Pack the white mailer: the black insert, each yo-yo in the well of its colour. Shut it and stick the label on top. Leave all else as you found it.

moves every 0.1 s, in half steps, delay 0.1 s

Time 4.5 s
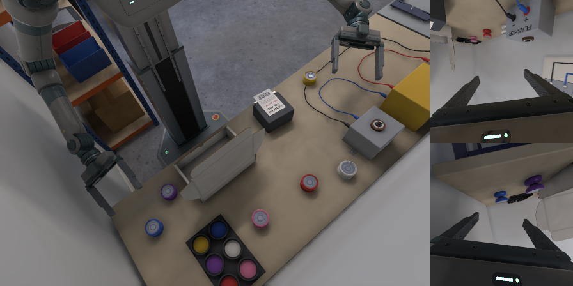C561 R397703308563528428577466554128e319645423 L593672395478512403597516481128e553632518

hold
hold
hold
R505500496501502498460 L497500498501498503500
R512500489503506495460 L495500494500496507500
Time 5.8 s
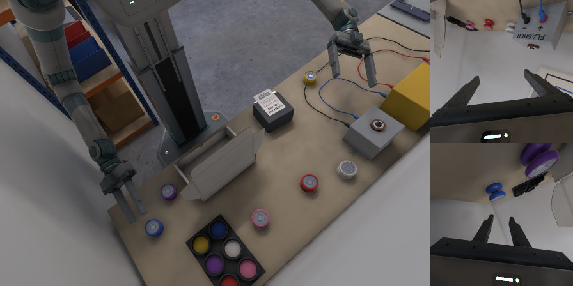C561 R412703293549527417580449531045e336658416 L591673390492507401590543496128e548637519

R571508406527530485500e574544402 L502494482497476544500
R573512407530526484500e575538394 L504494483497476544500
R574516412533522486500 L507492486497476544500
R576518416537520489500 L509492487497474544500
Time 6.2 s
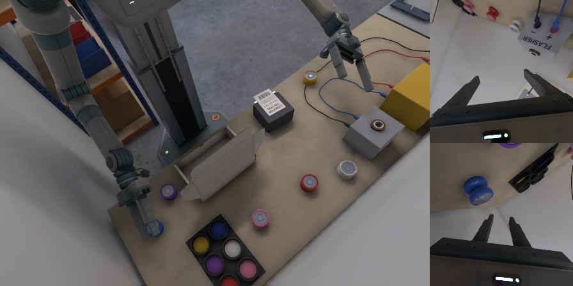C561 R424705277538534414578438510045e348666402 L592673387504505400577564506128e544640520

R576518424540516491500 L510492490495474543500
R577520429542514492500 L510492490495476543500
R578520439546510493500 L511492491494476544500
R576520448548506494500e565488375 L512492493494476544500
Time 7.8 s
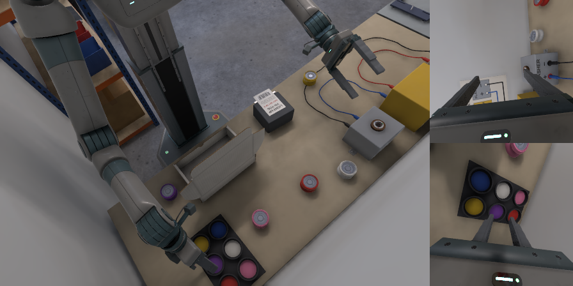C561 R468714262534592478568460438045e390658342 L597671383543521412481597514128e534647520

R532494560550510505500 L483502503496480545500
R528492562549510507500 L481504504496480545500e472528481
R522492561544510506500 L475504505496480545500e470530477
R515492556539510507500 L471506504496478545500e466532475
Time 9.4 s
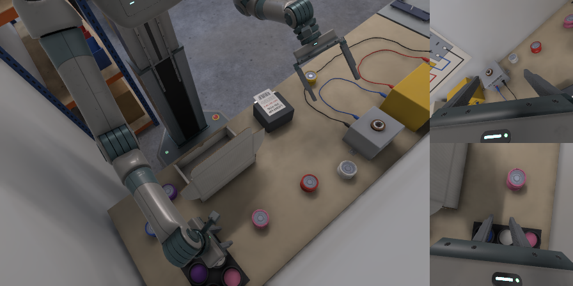C561 R478720281527594521561500421045e410651336 L575677386541561433409536477128e511665503

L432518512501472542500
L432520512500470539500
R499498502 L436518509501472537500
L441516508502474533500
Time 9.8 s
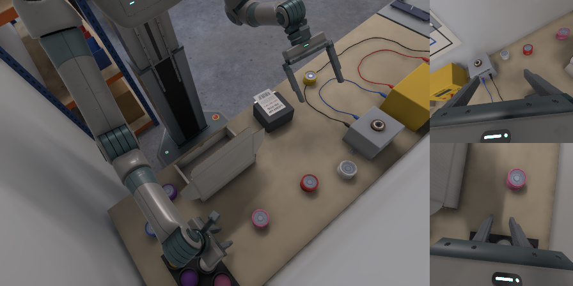C561 R478720281527594521561500421045e410652336 L564680388536570439408515463128e502669496

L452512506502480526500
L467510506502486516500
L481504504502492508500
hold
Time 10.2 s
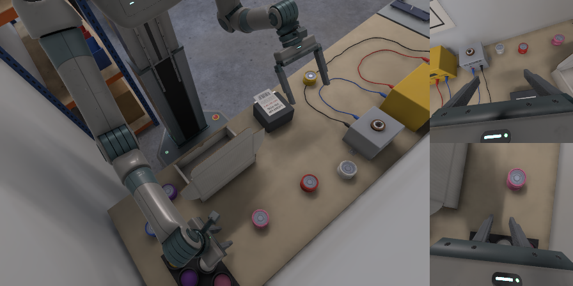C561 R478720281527594521561500421045e410652336 L556682389532576443412502452128e494672490

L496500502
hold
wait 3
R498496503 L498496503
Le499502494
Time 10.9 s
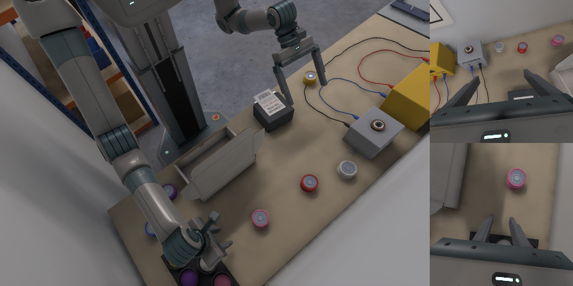C561 R478720281527594521561500421045e410652336 L555683389532577444413500451128e493672489

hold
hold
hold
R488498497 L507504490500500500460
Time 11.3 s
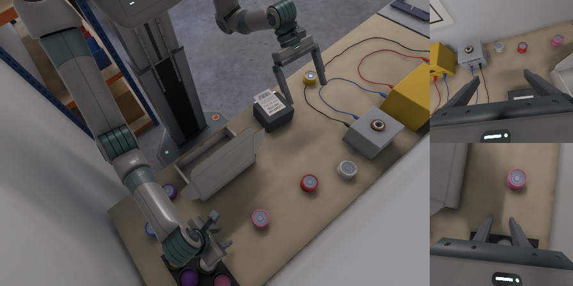C561 R478720281527594521561500421045e410652336 L555682389532577444413500451128e492672489

R475498490 L514510476500498500460
R451498476 L529522450497496501460
R432498466 L541532426497494501486
R416498457 L551542407498494499500
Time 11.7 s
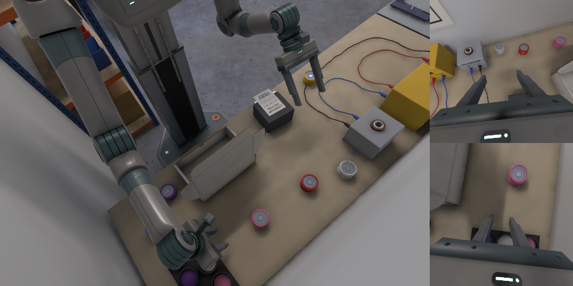C561 R474720279527594521561500421045e408652335 L558685384533576444414500450084e494672485

R411498456501498498500 L556546396498492499500
R425498464 L560550391498492499500e523498395
R445496475 L562550387498490499500
R467496488 L562550387497492498500
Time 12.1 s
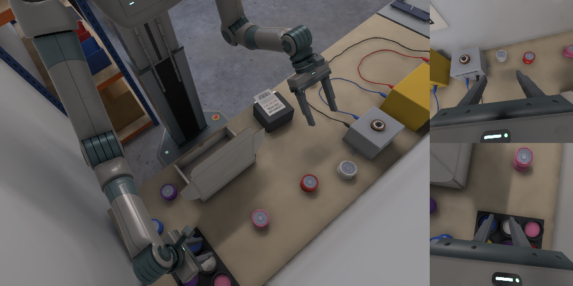C561 R461720272527594521562500421045e400650331 L567693367535576445416500446084e498673471

R482498495 L563550386497492498500
R494504501 L564550389497492498500
R499510502 L561550389497492498500
R499522502 L556554400499492497500
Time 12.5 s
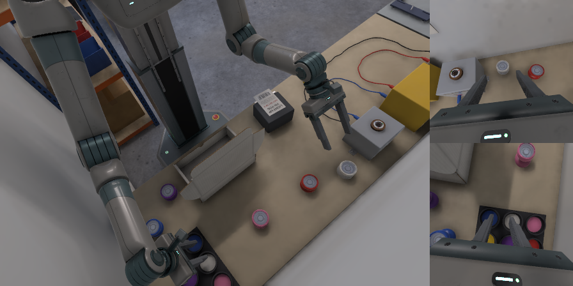C561 R458720271527594522562500421045e398650330 L578701349538575446418500442084e502671455

R499530502 L550558413499494497500
R499530504 L537556438498496499500
R501522503 L526550462
R501512503 L514536483
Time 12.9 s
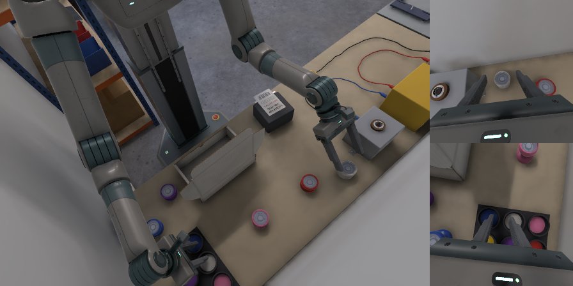C561 R458725271527594522562500421045e398649330 L585710335540575447420500440084e508667441

R501504503 L506522495
hold
hold
hold
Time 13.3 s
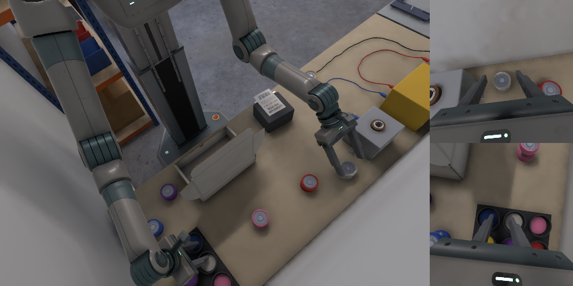C561 R458726271527594522562500421045e399649330 L587714334540574447420500439084e509666439

R499498502499500502468
hold
hold
hold
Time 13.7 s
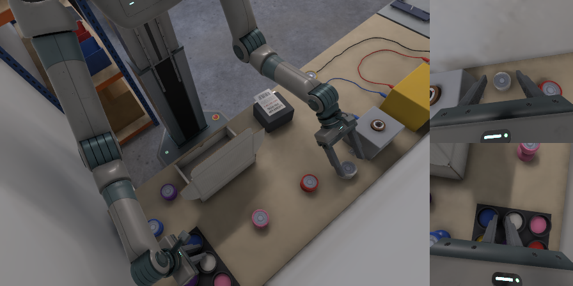C561 R458726271527594521562500421021e399649330 L587714334540574447420500439084e509666439

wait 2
R501494503
R501484503
R499468504
R494442505500502500500
R488420511498504499500
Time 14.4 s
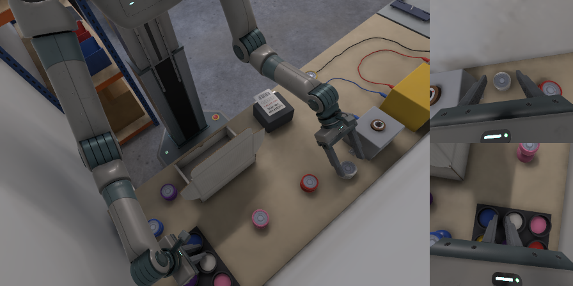C561 R458725271526594521562500421021e399650330 L587714334540574447420500439084e509666439

R468412529501512498500e459526528
R446418548501520498500
R424444569501530498500
R410468586500536500500
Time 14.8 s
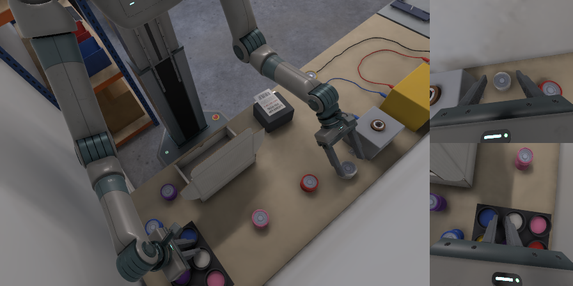C561 R454713274528594519557500418021e392654335 L587714334540574447420500439084e509666439

R405494600502540501500e415560618
R407506608502542501500e423556631
R420500610503546499500e421544627
R435480606502548501500e404526606
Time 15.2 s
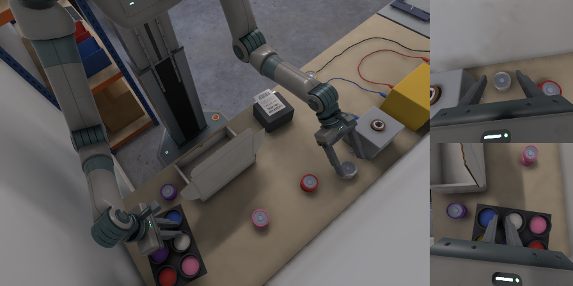C561 R440710288532594513539499408021e378663352 L587714334540574447420500440084e509666439

R457448602502550501500e394506578
R474424599500550500500e392490552
R488414596501550498500e398480532
R497418590501550498500e407474519
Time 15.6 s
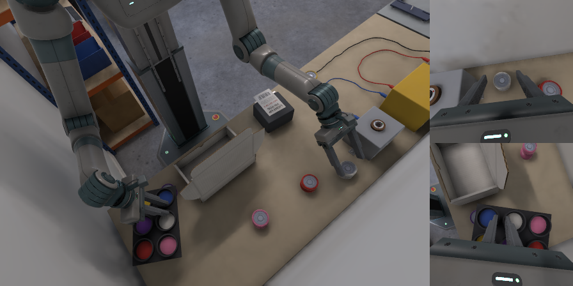C561 R431704304533594503512499401021e362666367 L587714334540574447420500440084e509666439

R506442579504550498500e434482518
R514470565504552498500e475500536
R520498552501552498500
R524516543500552500500
